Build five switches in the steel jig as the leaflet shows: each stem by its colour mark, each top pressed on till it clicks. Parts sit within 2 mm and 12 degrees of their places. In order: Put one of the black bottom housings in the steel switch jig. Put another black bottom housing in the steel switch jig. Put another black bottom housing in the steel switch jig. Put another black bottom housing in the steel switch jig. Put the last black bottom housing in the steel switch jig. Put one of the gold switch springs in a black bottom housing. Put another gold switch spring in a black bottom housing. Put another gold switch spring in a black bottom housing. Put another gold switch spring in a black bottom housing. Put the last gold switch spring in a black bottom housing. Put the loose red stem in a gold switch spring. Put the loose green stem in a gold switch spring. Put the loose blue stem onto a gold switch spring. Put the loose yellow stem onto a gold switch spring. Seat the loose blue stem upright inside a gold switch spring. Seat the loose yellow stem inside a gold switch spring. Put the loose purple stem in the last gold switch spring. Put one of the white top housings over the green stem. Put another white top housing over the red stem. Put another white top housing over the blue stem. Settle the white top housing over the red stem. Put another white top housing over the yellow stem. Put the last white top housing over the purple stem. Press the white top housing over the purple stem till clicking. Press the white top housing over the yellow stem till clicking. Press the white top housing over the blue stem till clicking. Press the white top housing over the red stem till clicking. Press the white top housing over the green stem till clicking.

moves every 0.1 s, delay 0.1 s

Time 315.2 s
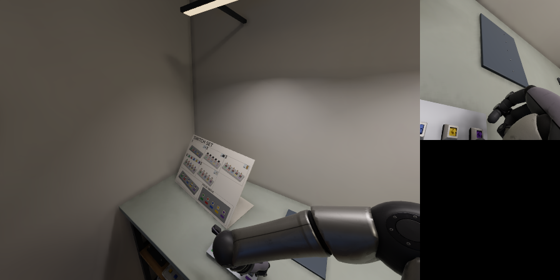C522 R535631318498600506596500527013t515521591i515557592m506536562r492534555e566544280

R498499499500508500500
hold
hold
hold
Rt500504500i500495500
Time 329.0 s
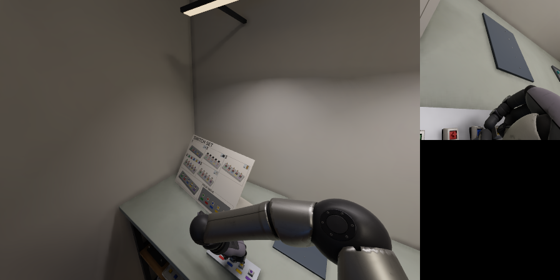C522 R522632328499600506599500515000t515531590i515548591m505537563r492534556e553549287

R499506499
R499505499
hold
hold
hold
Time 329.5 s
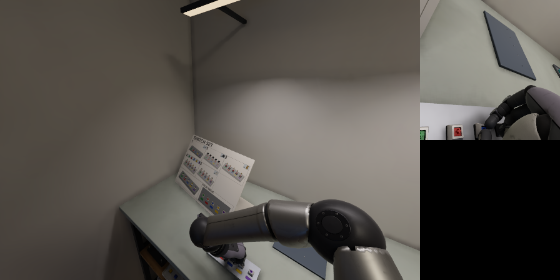C522 R522634328499600507599500515000t515532590i515548591m505537563r492534556e552550288

R500501500t499493501i499506501
R500499500t500491502i499508502
R500496500t500490502i499509502
R499493500t500495501i499507502
R499491499t500500499i499503501
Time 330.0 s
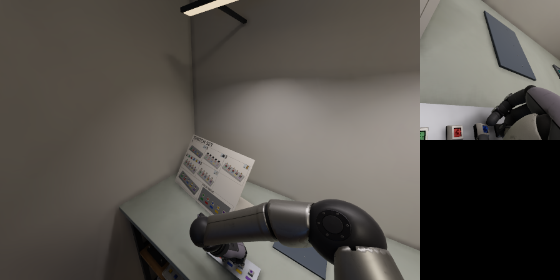C522 R522634327499600506599500515008t515524591i515554592m505537563r492534556e552550287

R499492499t500502499i500499499
R500494499i500497499
Rt500501500
hold
Ri500499500
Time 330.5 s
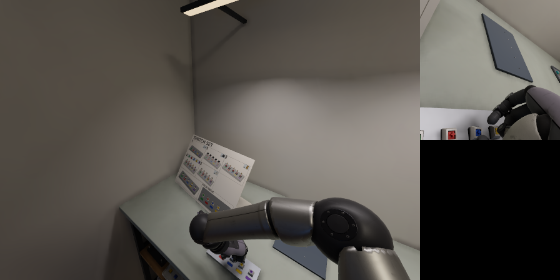C522 R522631327499600506599500515009t515525590i514555592m505536563r492534556e553548286

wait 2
Rt500504500i501495500
hold
Ri501495500
Rt500502500i500497500
hold
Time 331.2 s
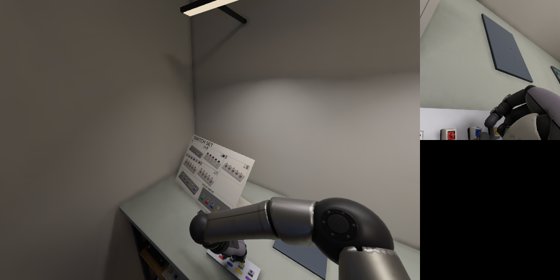C522 R522631327499600506599500515002t515529590i516549592m505536563r492534556e553548286

Rt500498500
Rt500505497i501493496m500500498r500500499
Rt500502500i500500499m500500499
R499501499t501506497i501495497m500500499
R499505500t500499501i499503502m500500501
R500507500t500499501r500500501
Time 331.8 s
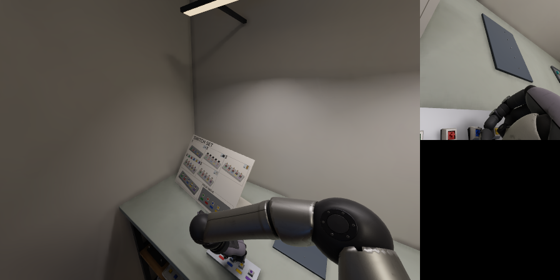C522 R522631327499600506599500515000t515533589i516545590m505536561r492534555e553548286

R500508500
R500509499e501508504
R499511499
R499514499
R499517499i500501501
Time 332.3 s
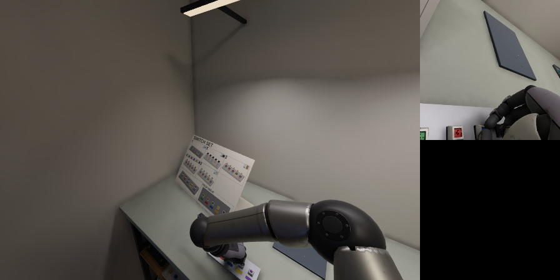C521 R522634328499600507599500515000t515531589i516547591m505536562r492534556e553551288

R499518499i500500501
Rt500503501i500497500m500500499r500500498
R500512500t500503501i500496501m500500498
R500504500t500504501r500500498
R500500500i500496501m500500498r500500498
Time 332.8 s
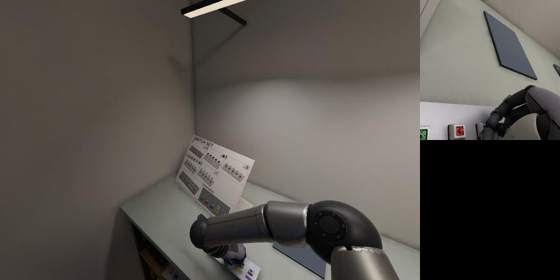C521 R522635329500600508599499515000t515532587i516547588m505536562r492534554e552551289

Rt501505500i501495500m500500498
R499501500
Rt501506498i501494498
Rt501507497i501493497m500500499r500501499
Rr500501498
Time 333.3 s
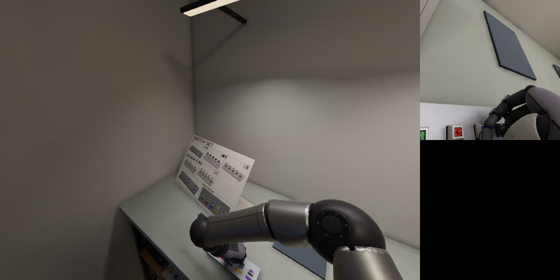C522 R522634328499600507599500515000t515532589i516546590m505537559r492534553e552550288

Rt501508496i501492496m500500498
R499501500t500504498i500496498m500500499r500500499
R499499500t501500500i501500500m500500501r500499501
R500496500t500498500i500502500
R500494500t500497500i500503500
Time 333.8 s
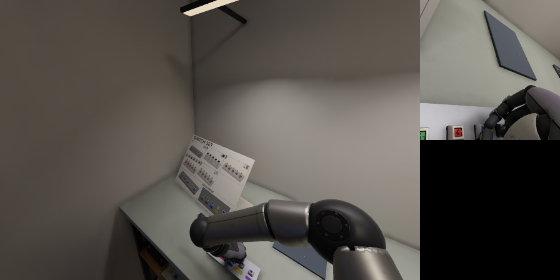C522 R522634328499600506599500515000t514532589i516547590m505536558r492534551e552550287

R500492499t500495500i499504500
R499491499t500495501i499505501m500500502r500500502
R499493499i499504501r500500503
Rt500497501m500500503
hold
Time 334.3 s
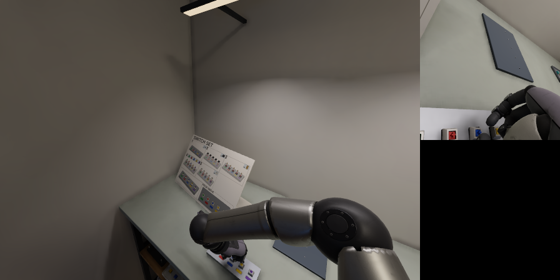C522 R522631328499600506599500515006t514527590i515552591m505536561r492534554e553548286

Rr500500501
Ri500501500
hold
R499499500t500504500i500496500
R497499501
R493499504
R488500508t500503500i500497500e492508505
R483501511
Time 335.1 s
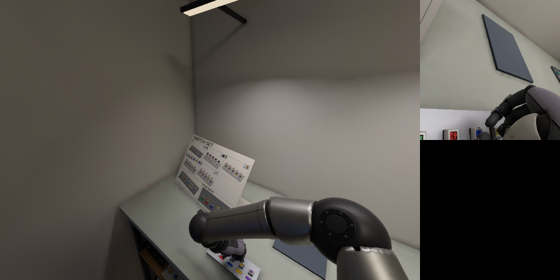C522 R521631328499600506599500515002t514529590i515550591m505536562r492534555e552548287

R484501511t501505497i501493497m500500499r500500499
R488501508t500501500i500499500m499500500r500500501
R493503504t501507496i502492496m500500499r500500499
R497504501t500498502i500503502m500500501r500500501
R499506500
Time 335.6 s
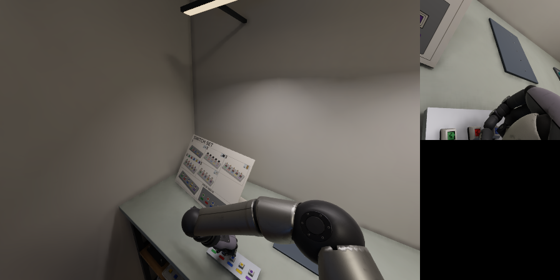C522 R516631332499600506599500515000t515532589i516546590m505536562r492534555e547552289

R500507500
R500510500
R499512499
R499515499i499501500
R499518499
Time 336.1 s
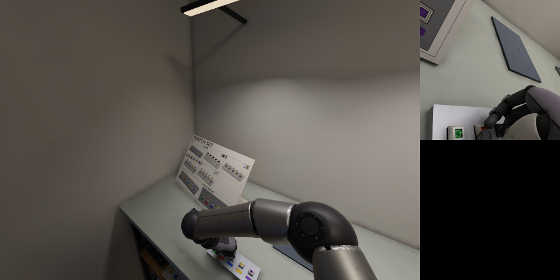C521 R516634333499600507599500515000t515531589i516548591m505536562r492534556e546553290

R500518500t500503500i500497500m500500499r500500499
R500515499t502511496i502489496m500500498r500500498
R500508499t503520489i504481489m500500497r500500497
R500500499t505526482i506476482m500500497e504501500
R499499500i506476481m500500497r500500498
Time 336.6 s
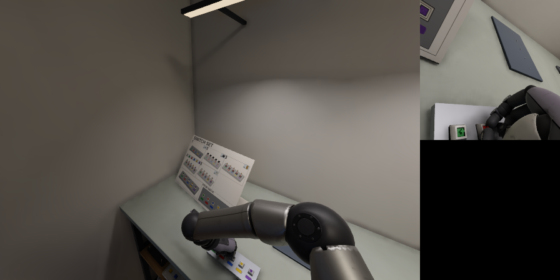C521 R516635333499600508599499515000t514533587i516547589m505536561r492534554e546554291

R499500500i506477481m500500497r500500498
Rt507519486i505480485r500500498
Rt506516489i504482488m500500497r500500498
Rt505513492i503485491r500500498
Rt504510495i502489494m500500498r500500498
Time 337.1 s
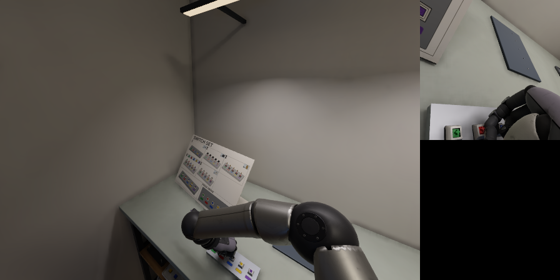C521 R516634333499600507599500515000t512537588i516544589m506537557r492534551e547553290

R498502501t504508496i502491495
R498500501t503500499i500498498m500500503r500500502
R498498501t502491502i499507501r500500505
R498495501t502488503i498510502m500500507r500500506
R499493501t502489503
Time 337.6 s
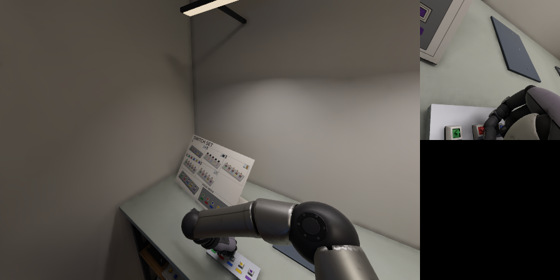C522 R516633332499600506599500515000t513535588i516545589m506536557r492534551e547553289

R499492500t501492502
R500493499t501497500i500502500
hold
Rt500501500
hold
